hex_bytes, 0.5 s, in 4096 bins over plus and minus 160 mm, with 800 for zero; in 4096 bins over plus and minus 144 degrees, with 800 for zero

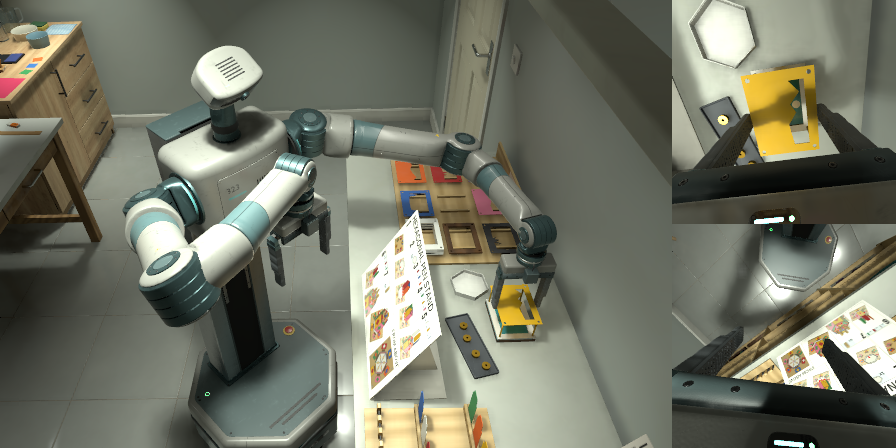R -98 891 861, 0 100 0, 71 0 71, 128. L 459 1138 941, 0 100 0, 100 0 2, 104. Base. Camera 1227, -2 67 75, 100 3 0

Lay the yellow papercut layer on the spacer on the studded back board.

80080080080080080000081E80B848800800800377800800800
